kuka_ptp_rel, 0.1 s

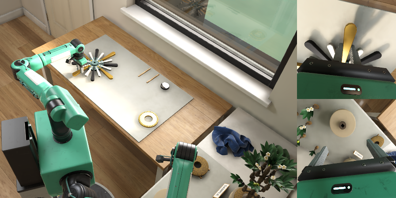R joints 118 57 -88 112 -66 106 -108, 478 -280 1111, 1 0 -100, 22 98 1, 110. L joints 102 121 -104 97 83 -87 5, 219 769 815, 0 0 -100, -47 88 0, 21. Torso joints 532. Base. Camera 101 -810 2317, 24 61 -75, 95 -30 6

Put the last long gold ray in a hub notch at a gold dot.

L: PTP_REL {A1 -0.02, A2 -0.06, A3 -0.40, A4 -0.11, A5 -0.02, A6 0.41, A7 -0.01}
L: GRIP(10.7)
